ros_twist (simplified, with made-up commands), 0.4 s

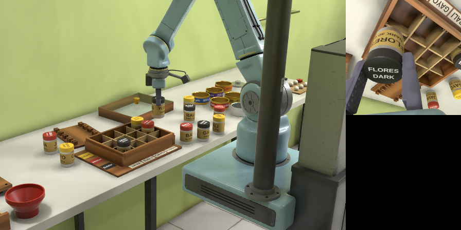R 465 8 926, 0 0 -100, -71 71 0, 43. Base. Camera -591 1124 1453, 62 -70 -35, -74 -67 1

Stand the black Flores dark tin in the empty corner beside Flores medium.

twist: {linear: {x: -0.043, y: 0.033, z: -0.086}, angular: {x: 0.00, y: 0.00, z: 0.00}}
gripper: {position: 0.035}
cmd_vel: {linear: {x: 0.000, y: 0.000}, angular: {z: 0.000}}
